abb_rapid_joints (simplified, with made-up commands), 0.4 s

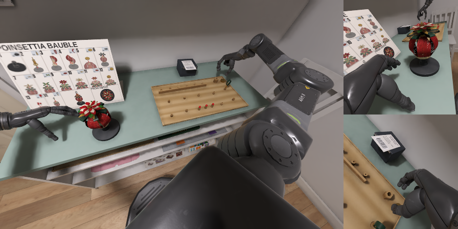R joints 107 96 -99 55 110 -60 -38, 349 -765 902, 1 1 -100, 99 -15 0, 47, tips 15 16 124, 23 78 126, 7 78 125, -10 40 66, -22 39 60. L joints 67 21 -43 51 106 -86 -48, 562 84 861, -37 -39 -85, -31 91 -29, 96, tips 15 12 123, 21 -106 124, 4 -106 125, -13 -107 122, -28 -104 102. Torso joints 226. Base. Head -43 49. Camera 101 -56 1304, 40 -44 -80, -67 -74 7
T_ROB_R: MoveAbsJ [107.1,96.2,-99.2,55.2,110.3,-60.2,-37.7], v10, fine, tool0;
T_ROB_R: g_MoveTo 46.8;
T_ROB_R: Set_thumb [15.4,16.2,124.4];
T_ROB_R: Set_index [23.3,78.0,125.6];
T_ROB_R: Set_middle [6.7,78.1,125.2];
T_ROB_R: Set_ring [-9.9,40.0,66.4];
T_ROB_R: Set_little [-21.6,39.1,60.1];
T_ROB_L: MoveAbsJ [67.2,21.0,-43.0,51.2,105.9,-86.1,-47.9], v10, fine, tool0;
T_ROB_L: g_MoveTo 96.0;
T_ROB_L: Set_thumb [15.1,12.0,123.1];
T_ROB_L: Set_index [21.1,-105.7,124.2];
T_ROB_L: Set_middle [4.0,-106.2,125.3];
T_ROB_L: Set_ring [-12.5,-106.9,121.5];
T_ROB_L: Set_little [-28.1,-104.4,102.2];
Set_torso [226.1];
Set_base [0.0,0.0,0.0];
Set_head [-42.5,49.0];

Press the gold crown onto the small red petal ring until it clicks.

T_ROB_R: MoveAbsJ [100.0,90.9,-107.6,42.9,121.4,-49.1,-37.3], v200, fine, tool0;
T_ROB_R: Set_thumb [15.4,16.0,124.4];
T_ROB_R: Set_index [23.3,78.1,125.6];
T_ROB_R: Set_middle [6.8,78.3,125.2];
T_ROB_R: Set_ring [-9.2,40.0,65.9];
T_ROB_R: Set_little [-20.8,39.0,59.8];
Set_base [0.0,0.1,0.0];
